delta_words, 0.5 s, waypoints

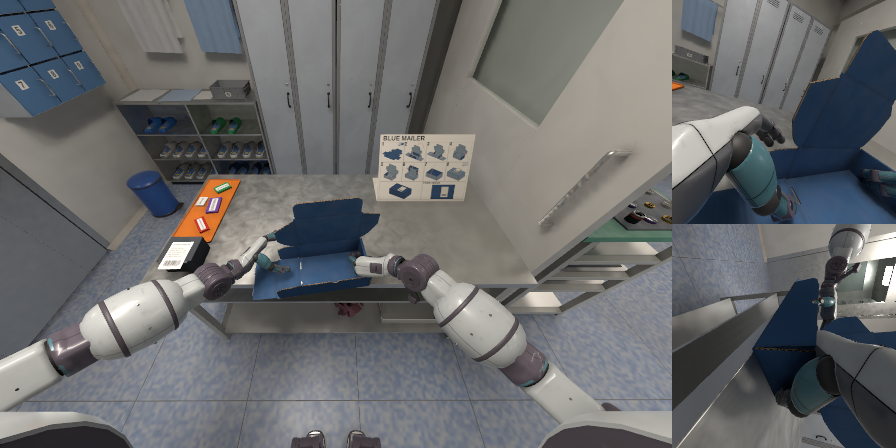R 103 704 464, -6 64 76, -100 0 -7, 4, tips 21 49 152, 30 72 154, 6 74 154. L -175 676 464, 81 56 17, 6 21 -98, 94, tips 13 -7 152, 30 -119 155, 5 -125 151. Base. Head 0 48. Camera 1532, 0 74 67, 100 0 0

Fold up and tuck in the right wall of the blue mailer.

R left 1 down 4 away 1 tipaway 4 ccw 1 tipleft 1 close 4t505533484i500479491m500489495 L left 11 up 5 tipnear 1 close 1t500500500i499500500m500500500 B500500500 E500500
